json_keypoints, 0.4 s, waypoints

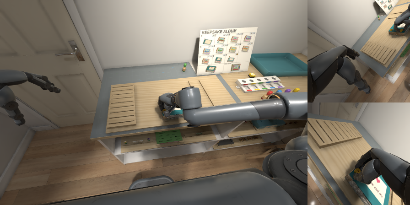R 452 -113 74, -1 2 -100, 93 36 0, 14, tips 16 30 123, 25 61 124, 6 61 124, -13 42 56. L 372 294 307, 0 1 -100, -94 34 0, 96, tips 17 13 122, 29 -106 123, 6 -107 125, -18 -107 121. Base. Head -8 52. Camera 124 -11 570, 61 -9 -79, -14 -99 0
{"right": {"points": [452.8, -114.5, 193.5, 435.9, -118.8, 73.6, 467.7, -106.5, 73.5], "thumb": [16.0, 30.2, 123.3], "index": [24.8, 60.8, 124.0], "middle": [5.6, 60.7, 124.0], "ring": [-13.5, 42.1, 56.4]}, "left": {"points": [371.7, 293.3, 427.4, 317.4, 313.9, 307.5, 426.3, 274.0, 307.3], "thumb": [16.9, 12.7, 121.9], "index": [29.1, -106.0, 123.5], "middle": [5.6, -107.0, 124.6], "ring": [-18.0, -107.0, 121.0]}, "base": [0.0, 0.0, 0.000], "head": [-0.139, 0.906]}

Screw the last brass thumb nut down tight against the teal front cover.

{"right": {"points": [453.6, -115.2, 192.3, 443.2, -111.4, 72.3, 463.2, -115.8, 72.2], "thumb": [17.7, 39.3, 121.1], "index": [24.8, 56.5, 122.7], "middle": [5.6, 57.5, 122.8], "ring": [-13.4, 42.2, 56.3]}, "left": {"points": [372.6, 293.6, 427.0, 318.2, 314.2, 307.1, 427.1, 274.3, 306.9], "thumb": [16.8, 12.6, 122.0], "middle": [5.6, -106.9, 124.6]}}
